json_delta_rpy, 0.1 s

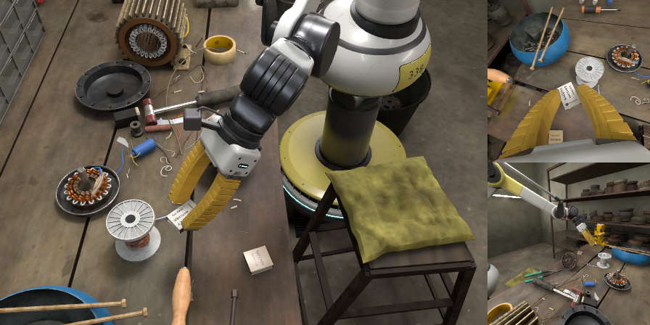R 186 -790 893, -17 -58 -80, -96 29 0, 35. Camera 570 -1017 1526, -47 44 -76, 69 72 -1

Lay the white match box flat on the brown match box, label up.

{"arm": {"position": {"x": 17.8, "y": 14.1, "z": -1.4}, "rotation": {"roll": -0.2, "pitch": 0.0, "yaw": -3.9}, "grip": 0.29}}
